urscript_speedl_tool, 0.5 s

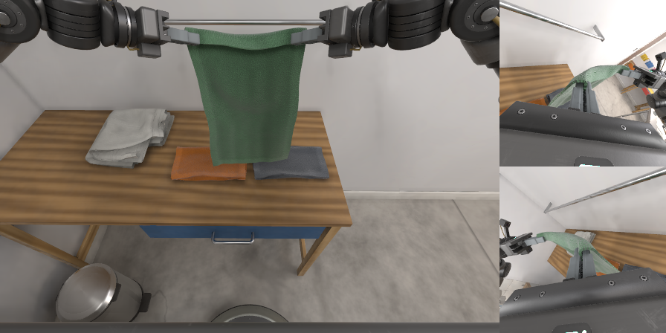R 105 218 517, -74 38 56, 68 42 61, 3. L -124 219 519, 75 39 54, 66 -42 -62, 3. Base. Head 0 52. Camera 1519, 0 79 61, 100 0 0

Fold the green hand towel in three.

speedl(in_tool([-0.048, -0.007, -0.006, 0.00, 0.00, 0.00]), a=5) # right
rq_move(249) # right
speedl(in_tool([-0.046, 0.008, -0.006, 0.00, 0.00, 0.00]), a=5) # left
rq_move(253) # left
set_base([0.000, 0.000, 0.000])
set_head([0.00, 0.00])
